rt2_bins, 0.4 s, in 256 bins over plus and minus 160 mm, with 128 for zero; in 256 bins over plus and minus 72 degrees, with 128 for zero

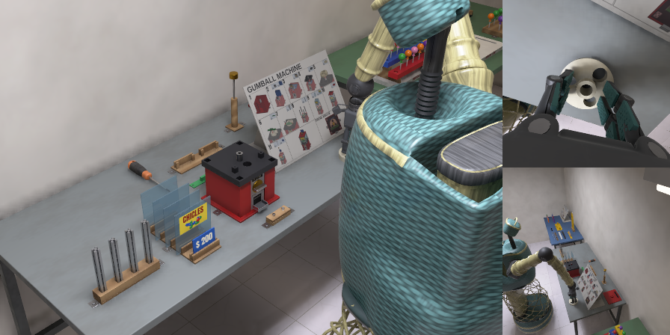R 613 -377 42, 0 0 -100, 28 -96 0, 54. Base. Camera -712 978 1191, 68 -48 -55, -58 -82 0

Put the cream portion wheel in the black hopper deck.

0 128 129 123 128 128 128 132 128 128 128
